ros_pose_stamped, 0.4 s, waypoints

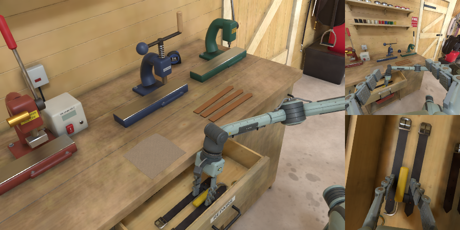R 733 -83 749, 20 19 -96, 70 -72 0, 46. L 438 195 1271, 30 -94 -15, -92 -33 23, 116. Camera 759 575 1582, 6 -80 -59, -100 -2 -8
right_pose: {position: {x: 0.7331, y: -0.0833, z: 0.7489}, orientation: {x: -0.918, y: -0.371, z: -0.129, w: 0.052}}
right_gripper: {position: 0.0457}
left_pose: {position: {x: 0.4376, y: 0.1953, z: 1.2709}, orientation: {x: 0.660, y: -0.374, z: 0.478, w: 0.444}}
left_gripper: {position: 0.1160}

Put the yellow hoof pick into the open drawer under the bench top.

right_pose: {position: {x: 0.7319, y: -0.0849, z: 0.7753}, orientation: {x: -0.919, y: -0.369, z: -0.130, w: 0.050}}
